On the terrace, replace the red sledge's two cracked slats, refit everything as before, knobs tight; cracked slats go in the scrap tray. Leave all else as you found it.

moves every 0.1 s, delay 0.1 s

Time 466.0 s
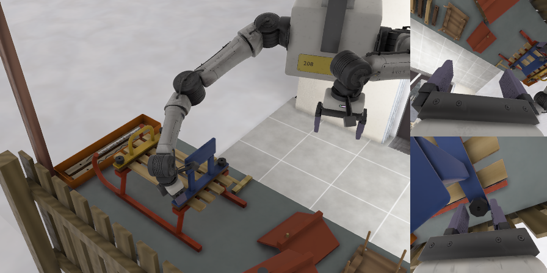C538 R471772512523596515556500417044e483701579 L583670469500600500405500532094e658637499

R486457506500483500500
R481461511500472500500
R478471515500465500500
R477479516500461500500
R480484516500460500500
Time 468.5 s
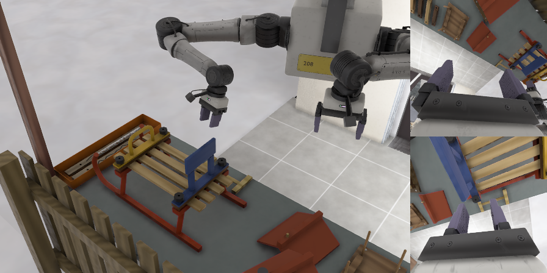C538 R502729560480596481433500574044e465674635 L583670469500600500405500532094e658637499

R517549506500460500500
R514551504500462500500e500508495
R513551502500464500500e500511490
R509542499500470500500e500512490
R507533500500478500500e501512491
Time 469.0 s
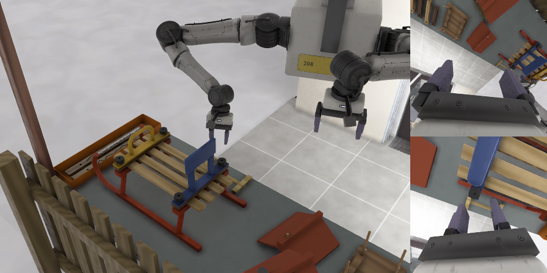C538 R510755563496596472401500512044e465679635 L583670469500600500405500532094e658637499

R503518499500488500500e500506494
R501507499500495500500e500502496
hold
hold
R500500500
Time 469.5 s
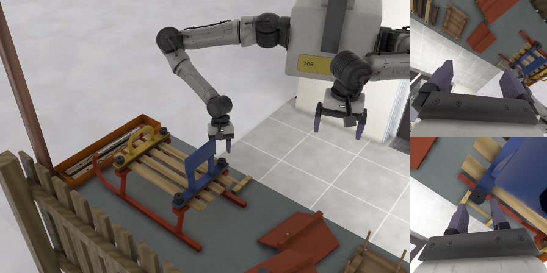C538 R512764562503596472400500490044e466682632 L583670468500600500405500532094e658637499

hold
hold
R500505499
R501510497
R501518494
R501524493
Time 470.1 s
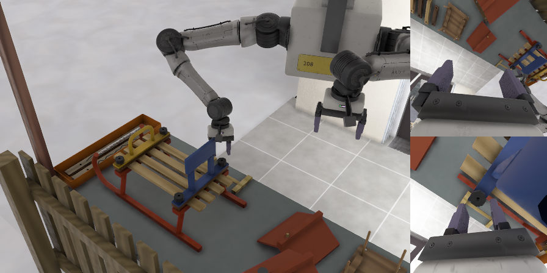C538 R512767561503596472400500491044e466683631 L583670469500600500405500532094e658637499

R501522494
R501515496500500500479
hold
hold
hold
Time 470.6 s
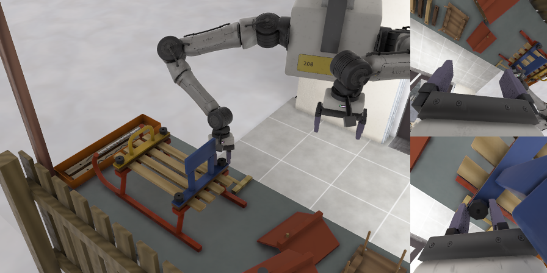C538 R512775559503596472400500491036e466688626 L583670468500600500405500532094e658637499

R500500500
hold
R500500500500502500500
R500500500500515500500
R500500500500529500500
R500500500500536500500
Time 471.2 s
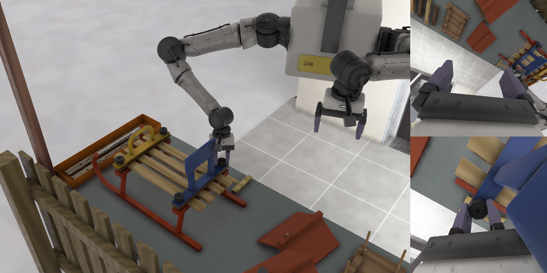C538 R512775559499596472400500504032e467689625 L583670468500600500405500532094e658637499

R500500500500534500500
R500500500500523500500
hold
hold
R500500500
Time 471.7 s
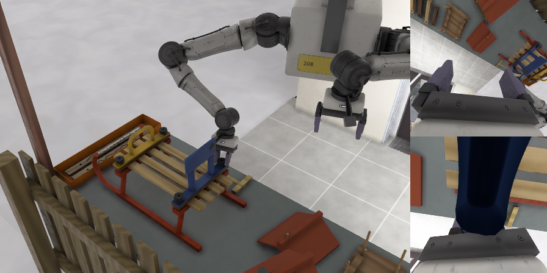C538 R512775559489596474408500540032e468693623 L583670468500600500405500532094e658637499

R500500500500502499512
hold
hold
R500500500500502500500
R500499500
R501494501
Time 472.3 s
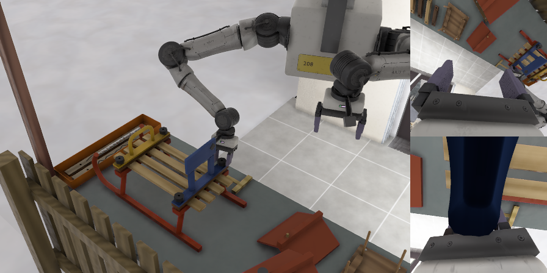C538 R512775559488596475409500542044e468693623 L583670469500600500405500532094e658637499

R502487503500500500526
R507477502
R513471498
R523466491e499495484
R531465483
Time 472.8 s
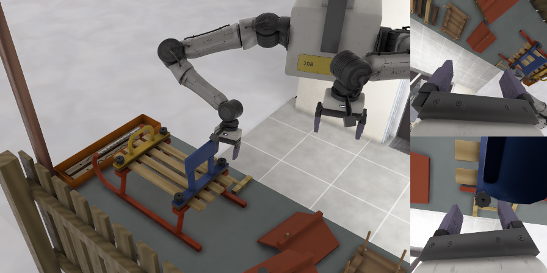C538 R516765559488596475409500542070e467690624 L583670469500600500405500532094e658637499

R533467474
R532470467
R529474465
R526478466
R519485475
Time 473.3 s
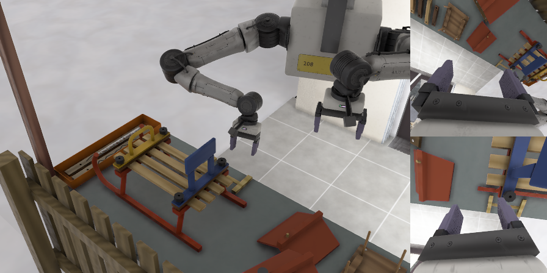C538 R532748544488596475409500542070e470692603 L583670468500600500405500532094e658637499

R512491484
R505496493
R502499498
hold
hold
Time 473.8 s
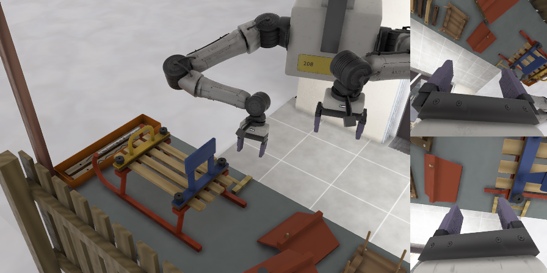C538 R537745538488596475409500542070e473693593 L583670469500600500405500532094e658637499

hold
hold
hold
hold
hold
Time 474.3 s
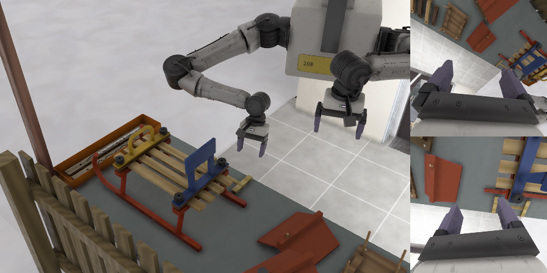C538 R537745538488596475409500542070e473693593 L583670469500600500405500532094e658637499

done
